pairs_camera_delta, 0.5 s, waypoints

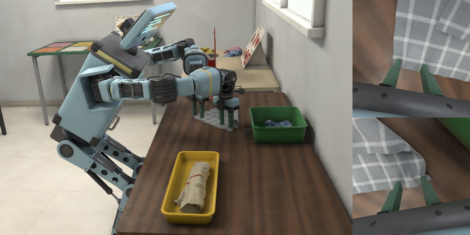R 220 26 1640, 6 93 36, 67 23 -70, 38. L 106 -16 1780, 6 93 35, 63 24 -74, 40. Base. Camera 645, -6 -93 -35

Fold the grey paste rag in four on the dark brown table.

R: position x=+1 y=+13 z=+4 rotation rx=+0.0 ry=+0.1 rz=+0.0 | L: position x=+1 y=+9 z=+4 rotation rx=+0.1 ry=+0.4 rz=+0.2
